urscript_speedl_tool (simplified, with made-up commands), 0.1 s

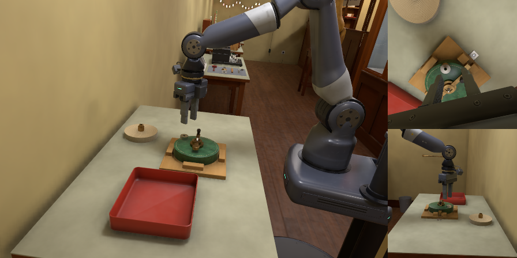R 10 327 804, 0 100 0, 59 0 81, 38. Base. Camera 440, 3 41 91, 100 -8 0

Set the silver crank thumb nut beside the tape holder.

speedl(in_tool([0.001, -0.045, 0.044, 0.00, 0.00, 0.00]), a=5)
rq_move(163)
set_base([0.000, 0.000, 0.00])
